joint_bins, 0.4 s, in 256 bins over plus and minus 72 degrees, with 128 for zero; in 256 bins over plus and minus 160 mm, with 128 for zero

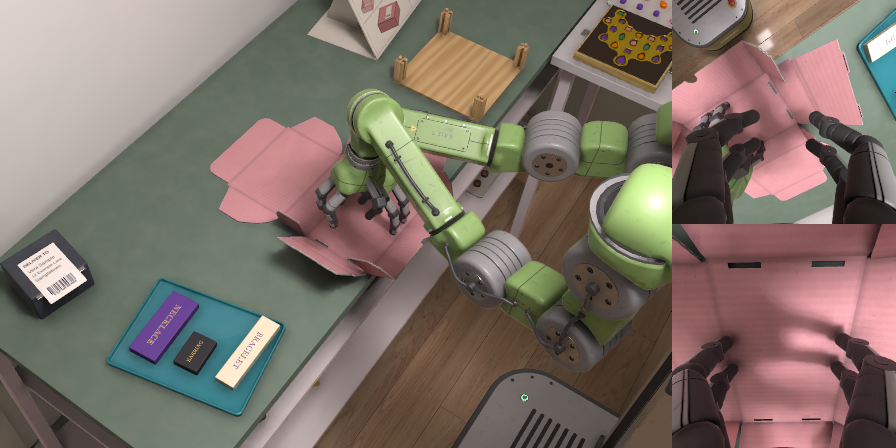R joints -20 17 49 25 144 111 -15, 571 -13 16, 0 1 -100, -100 0 0, 113, tips 18 -64 146, 18 65 146, -18 65 147, -18 -65 147. L joints -14 2 62 56 112 151 5, 552 108 151, 11 7 -99, 54 84 12, 55, tips 18 35 147, 18 -35 147, -18 -36 147, -18 35 147. Torso joints 707. Base. Camera 58 916 1365, 33 -51 -80, -82 -57 3

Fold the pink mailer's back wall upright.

128 127 128 128 128 128 128 226 128 127 129 128 128 128 128 128 128 128 128 128 137 189 61 111 159 98 193 111 128 128 128 128 128 128 128 128 128 128 128 128 129 128 128 128
